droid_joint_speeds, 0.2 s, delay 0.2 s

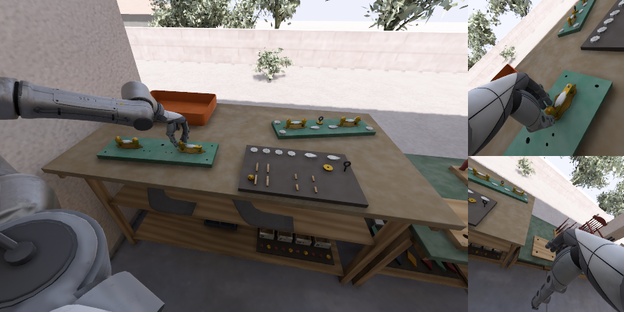R joints 15 136 -14 127 110 -36 35, 501 -451 255, 0 0 -100, 100 0 0, 104, tips 9 -10 133, 25 112 135, 7 113 135, -11 113 131. L joints 81 107 -99 119 73 -34 39, 555 531 67, -1 1 -100, -100 5 1, 22, tips 15 -32 135, 26 -69 136, 7 -69 135, -11 -43 71. Torso joints 571. Base. Head 29 39. Camera 127 43 482, 68 38 -63, 49 -87 0

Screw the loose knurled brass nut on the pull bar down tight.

[-0.01, 0.00, -0.01, 0.01, -0.02, 0.02, 0.01, 0.00, 0.000, 0.000, 0.000, 0.000, 0.000, 0.000, 0.000, 0.000, 0.000, 0.000, 0.000, 0.000, 0.33, -0.36, -0.23, 0.15, -0.26, -1.49, 2.06, 0.79, 0.000, 0.000, 0.000, 0.000, 0.000, 0.000, 0.000, 0.000, 0.000, 0.000, 0.000, 0.000, 0.007, 0.000, 0.000, 0.00, 0.00, 0.00]
